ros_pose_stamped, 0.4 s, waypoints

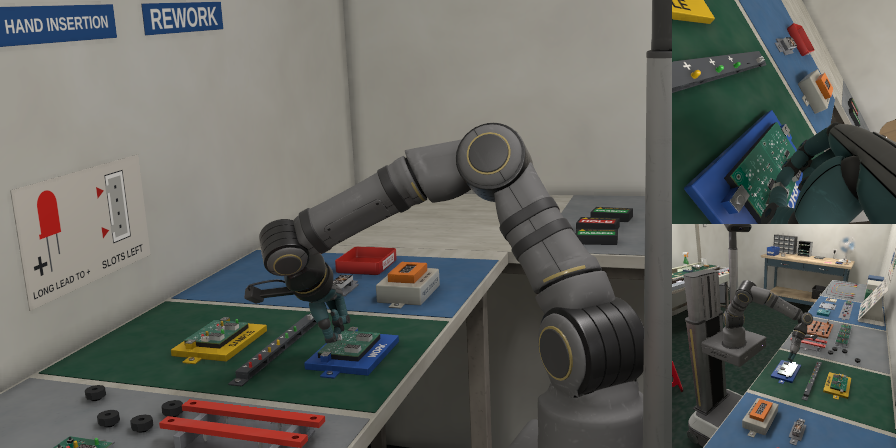R 477 -95 41, -18 -9 -98, 18 -98 6, 0, tips 15 30 91, 16 45 91, 5 37 55. Camera -210 995 527, 51 -83 -23, -86 -51 -7
pose: {position: {x: 0.4775, y: -0.0946, z: 0.0405}, orientation: {x: 0.991, y: 0.087, z: -0.097, w: 0.039}}
gripper: {position: 0.0000}
thumb: {thumb_x: 0.0145, thumb_y: 0.0305, thumb_z: 0.0906}
index: {index_x: 0.0162, index_y: 0.0449, index_z: 0.0915}
middle: {middle_x: 0.0055, middle_y: 0.0368, middle_z: 0.0547}

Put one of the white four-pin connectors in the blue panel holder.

pose: {position: {x: 0.4713, y: -0.0892, z: 0.0294}, orientation: {x: 0.993, y: 0.040, z: -0.102, w: 0.033}}
gripper: {position: 0.0001}
thumb: {thumb_x: 0.0148, thumb_y: 0.0341, thumb_z: 0.0893}
index: {index_x: 0.0167, index_y: 0.0413, index_z: 0.0894}
middle: {middle_x: 0.0055, middle_y: 0.0368, middle_z: 0.0545}
